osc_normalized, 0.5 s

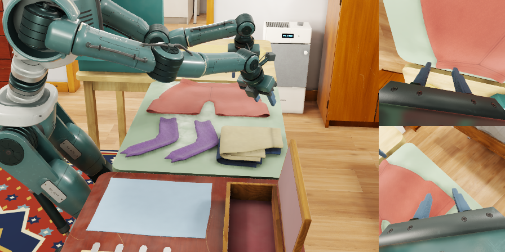R 661 73 789, 40 46 -79, 76 -65 1, 50. L 617 300 797, 4 31 -95, -99 11 0, 51. Base. Camera 360 -1423 1414, 3 90 -43, 100 -4 0

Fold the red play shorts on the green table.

[0.001, -0.002, -0.122, 0.000, 0.000, 0.000, 0.10, 0.015, 0.025, -0.158, -0.013, 0.000, 0.014, 0.06, 0.000, 0.000, 0.000]
